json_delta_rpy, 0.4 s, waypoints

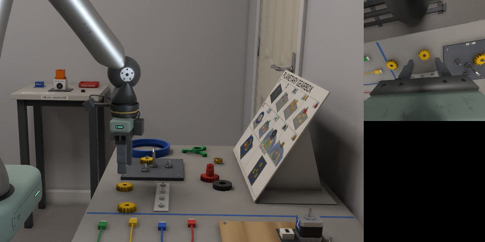R 363 99 65, 0 0 -100, 9 100 0, 58. Base. Camera 480 -973 422, 2 97 -22, 100 -1 2

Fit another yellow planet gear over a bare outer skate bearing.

{"arm": {"position": {"x": -0.2, "y": 0.6, "z": -51.3}}, "base": {"forward": 0.0, "left": 0.1, "turn_left": 0.0}}
